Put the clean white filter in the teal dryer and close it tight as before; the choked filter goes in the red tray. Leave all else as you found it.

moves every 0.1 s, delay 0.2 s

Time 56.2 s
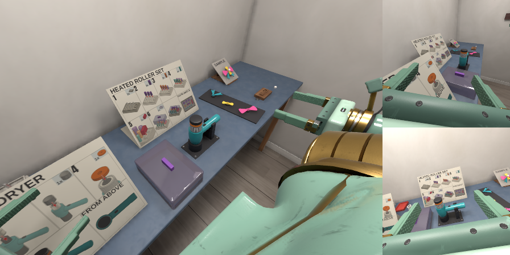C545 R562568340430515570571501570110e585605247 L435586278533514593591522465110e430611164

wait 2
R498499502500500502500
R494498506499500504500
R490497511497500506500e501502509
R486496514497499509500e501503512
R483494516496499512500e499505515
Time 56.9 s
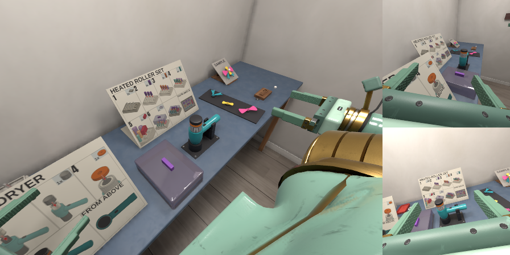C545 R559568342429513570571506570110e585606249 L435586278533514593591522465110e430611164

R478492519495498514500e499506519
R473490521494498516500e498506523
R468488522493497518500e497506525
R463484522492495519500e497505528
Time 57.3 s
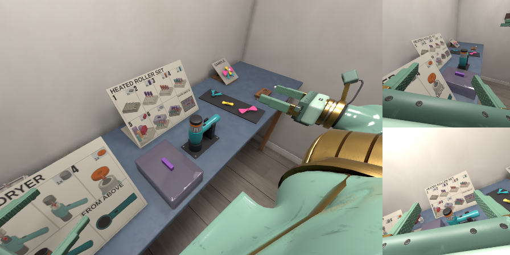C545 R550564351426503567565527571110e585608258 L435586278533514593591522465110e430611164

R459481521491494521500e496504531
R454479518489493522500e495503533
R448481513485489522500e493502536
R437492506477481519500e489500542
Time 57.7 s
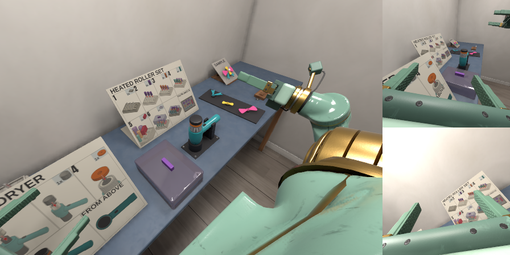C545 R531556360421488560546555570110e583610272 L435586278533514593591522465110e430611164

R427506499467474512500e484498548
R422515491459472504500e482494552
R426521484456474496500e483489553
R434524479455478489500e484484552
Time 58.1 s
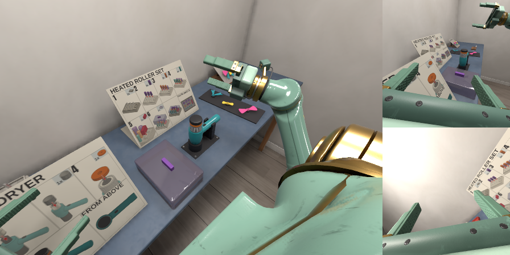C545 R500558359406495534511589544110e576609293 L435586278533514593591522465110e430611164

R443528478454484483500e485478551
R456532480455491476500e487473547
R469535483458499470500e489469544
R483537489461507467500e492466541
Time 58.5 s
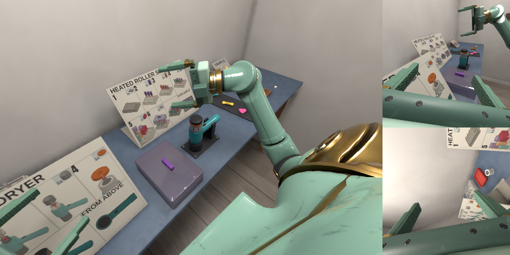C545 R475570350405532501531593482110e569600314 L435586278533514593591522465110e430611164

R497538496464516465500e494464536
R509536504468524463500e496463532
R520532511474530464500e498462527
R527526516479536466500e500465521
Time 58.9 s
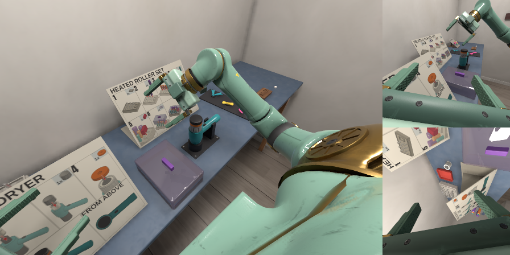C545 R472587348433574490557543431110e566585330 L435586278533514593591522465110e430611164

R528518519483539472500e500469516
R526511520486540478500e500475513
R524507519489539482500e499479510
R522504518491538484500e499481508
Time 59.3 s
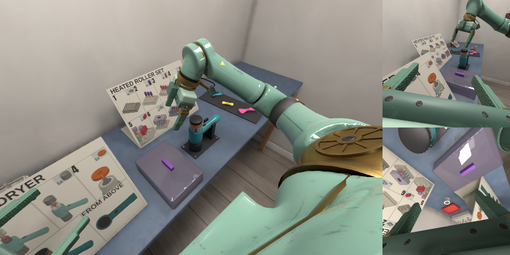C545 R484596357467594496515501401110e566572337 L435586278533514593591522465110e430611164

R522502516493536486500e501483506
R521501514495533488500e501485505
R519500513497530490500e501486504
R517499511499526491500e501488503
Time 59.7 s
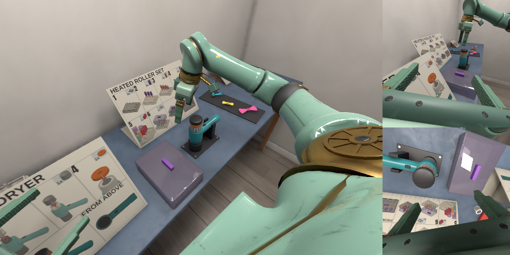C545 R494598364487599498459493409110e566564340 L435586278533514593591522465110e430611164

R515498509499522493500e500490503
R512498507499517495500e501493502
R509499505500513496500e501496501
R505499503500508497500e500497501
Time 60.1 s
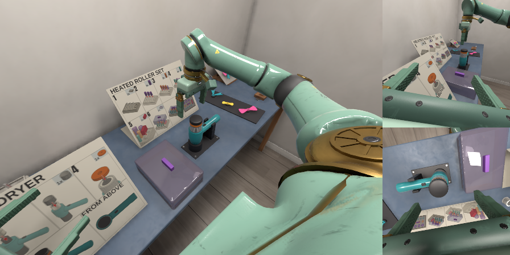C545 R500597369497600500430498429110e566560341 L435586278533514593591522465110e430611164

R502499501
hold
R500500500500500500500
hold
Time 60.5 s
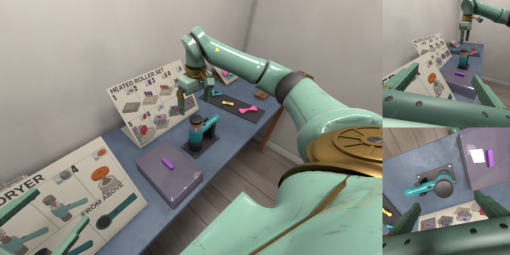C545 R502597370500600500425500434110e566559342 L435586278533514593591522465110e429611164

hold
R501504499500500500496
R502510499500500500483
R503518500
R504525500500500500484
R504527500
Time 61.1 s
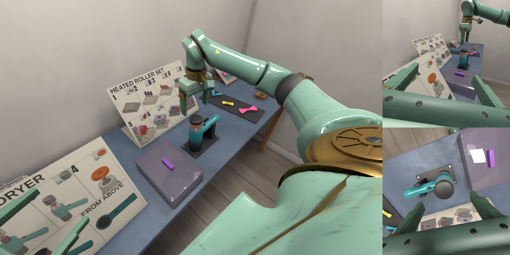C545 R502600370500600500425500434093e567561341 L435586278533514593591522465110e430611164

R503525500501500500491
R501518500
R500511500
R500505500
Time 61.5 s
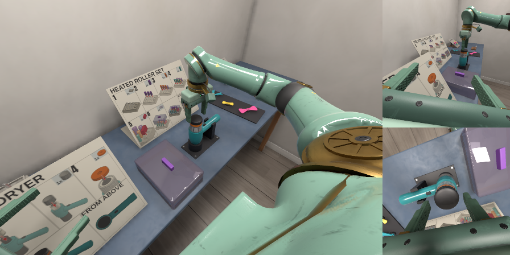C545 R504612370500600500425500434068e568566339 L435586278533514593591522465110e429611164

R500502500
hold
R500500499500500500460
R500499499500500500460
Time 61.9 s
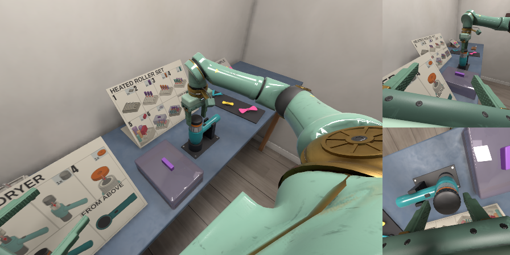C545 R503614370500600500425500434068e568567338 L435586278533514593591522465110e429611164

R500499500500500500460
R501499501500500500490
R501499500500494500490
R501499500500483500490
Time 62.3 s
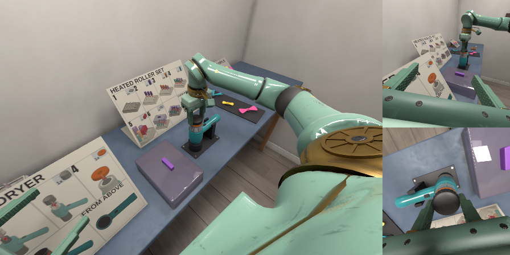C545 R503614370500600500425500434051e568567338 L435586278533514593591522465110e430611164

R501499500500470500500
R501499501501457500500
R501499501501450500500
R501499501501448500500
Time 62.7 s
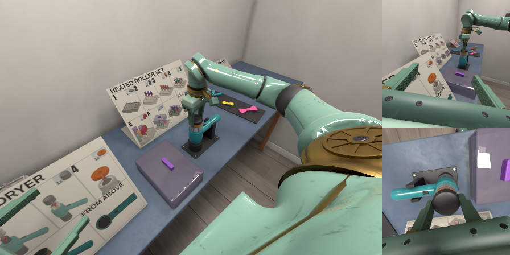C545 R503614370500600500451500413051e569565339 L435586278533514593591522465110e430611164

R500499501501447501500
R500499501501447501500
R500499501501448501500
R500499501502448501500
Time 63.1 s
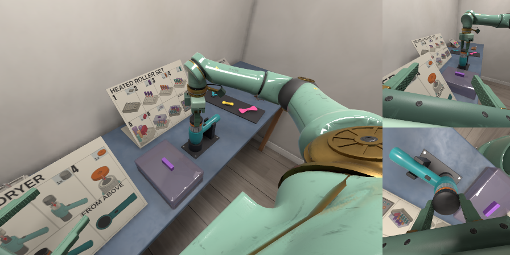C545 R503614370500600499529499404051e569561340 L435586278533514593591522465110e430611164

R500499501502448501500
R500499501502448501500
R500499501502448502500
R500499501501447502500
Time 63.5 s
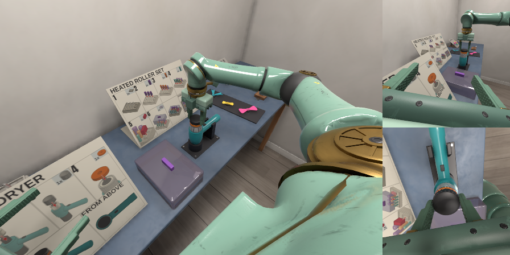C545 R504614370501600499589498454051e569557341 L435586278533514593591522465110e430611164

R499499501501448502500
R499499501501448502500
R499499501500448502500
R499499500500448502500
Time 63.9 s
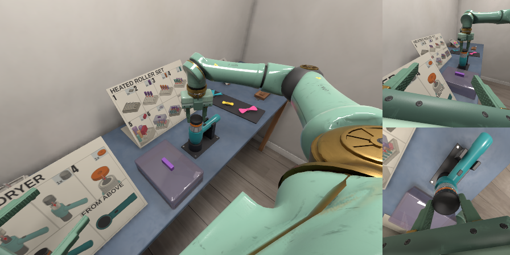C545 R504614370502600500595498533051e569554342 L435586278533514593591522465110e429611164

R499499500500448502500
R499499500499447502500
R499499500499447501500
R499499500499448501500
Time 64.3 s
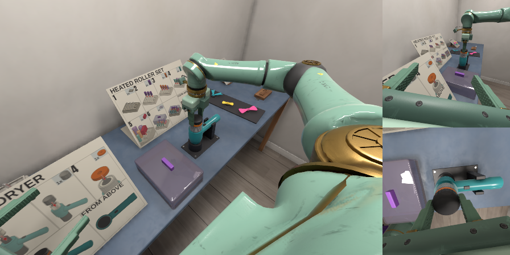C545 R504614370501600501542498591051e570551342 L435586278533514593591522465110e429611164

R499499500499448501500
R499499500499448501500
R500499500500448500500
R500499500500448500500
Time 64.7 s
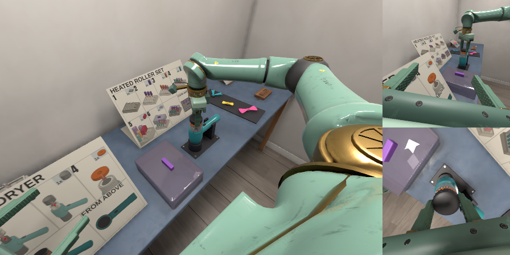C545 R504614370500600501463500593051e570549342 L435586278533514593591522465110e429611164

R500499500500448500500
R500499500500448500500
R499499500501448501500
R499499500501448501500
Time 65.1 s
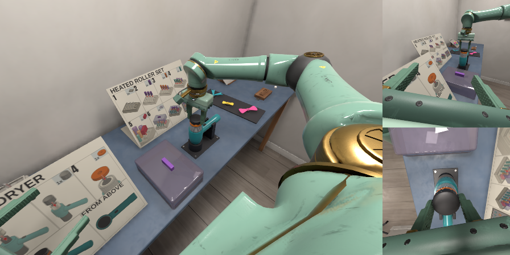C545 R504614370501600500407501538051e569547343 L435586278533514593591522465110e430611164

R499499500501454501500
R499499500501464501500
R499499500500477501516
R499499500500490501500
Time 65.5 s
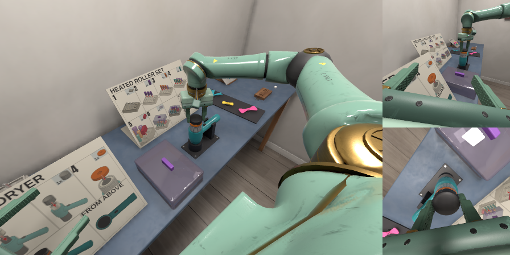C545 R504614370501600500406501466051e569545343 L435586278533514593591522465110e429611164

hold
hold
hold
hold
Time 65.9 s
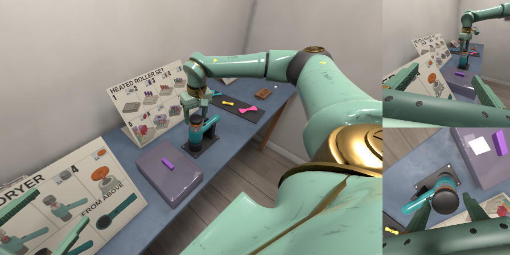C545 R503614370500600500412500453067e569545343 L435586278533514593591522465110e430611164

R501499499500512500500
R501499499500525500500
R500500500500537500500
R500500500499547500500
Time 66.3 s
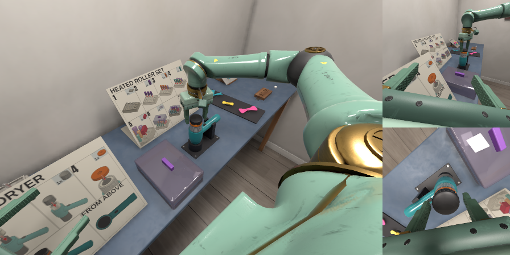C545 R504613370500600500405500470067e570545343 L435586278533514593591522465110e430611164

R500500500499551500500
R500500500500552500500
R500499499500552500500
R501500499499552500500
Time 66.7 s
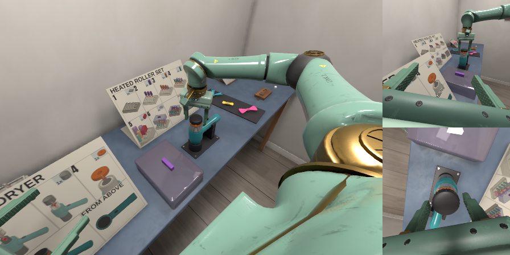C545 R503614370500600500410500544067e570548342 L435586278533514593591522465110e430611164

R501500500499552500500
R500500500500552500500
R500500500500552500500
R500499499500552500500
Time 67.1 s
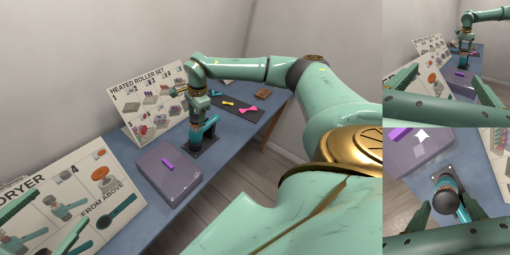C545 R504614370500600500470500595067e570550342 L435586278533514593591522465110e429611164

R500499499499552500500
R500500500499552500500
R500500500500552500500
R500500500500552499500
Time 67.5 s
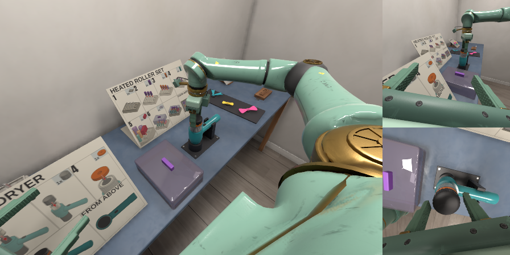C545 R503614370500600500548500588067e570552342 L435586278533514593591522465110e429611164

R500499500499552499500
R501500500499552500500
R501500499500552500500
R501499500500552500500
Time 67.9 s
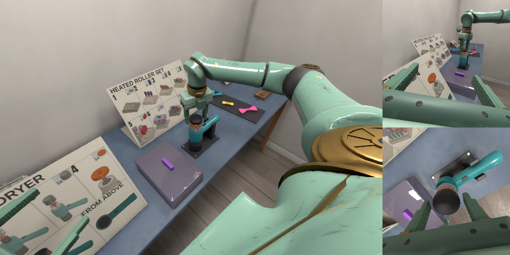C545 R503614370500600499597500526067e570555341 L435586278533514593591522465110e430611164

R500500500500552500500
R500500500499552499500
R500500499499551499500
R500500499500552500500
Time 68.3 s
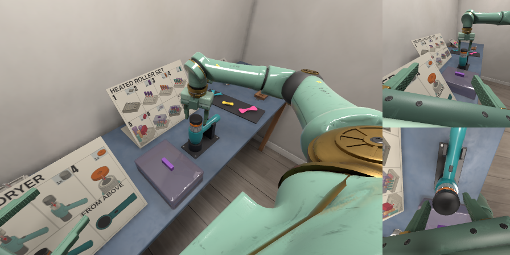C545 R504614370500600500585500448067e570558341 L435586278533514593591522465110e430611164

R500500499500552500500
R501499500499552500500
R500500500499552500500
R500500500499552499500
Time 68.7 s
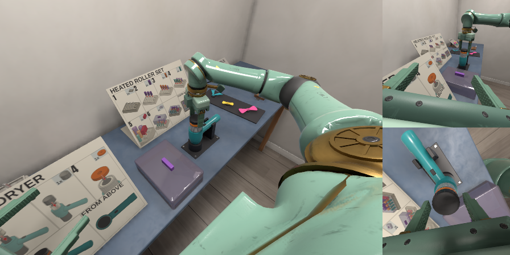C545 R503614370500600500522500402067e570562340 L435586278533514593591522465110e429611164

R500500499499552499500
R500500499500550500500
R501500500500541500500
R501500500500529500500
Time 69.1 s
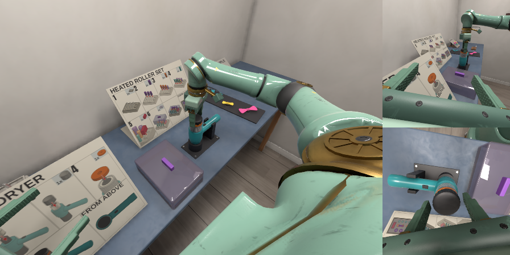C545 R503614370500600500446500416067e569566339 L435586278533514593591522465110e430611164

R500500500500515500500
hold
hold
R500499499500500500460
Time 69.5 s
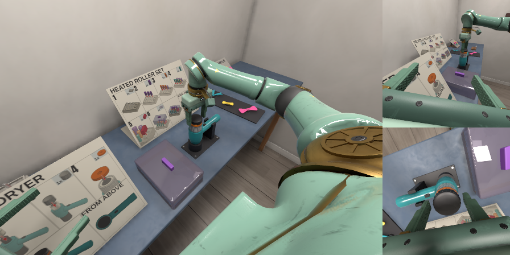C545 R503614370500600500424500435067e568567338 L435586278533514593591522465110e430611164

R500499499500500500460
R501500501500500500460
R501499501500500500490
R501499501500498500490
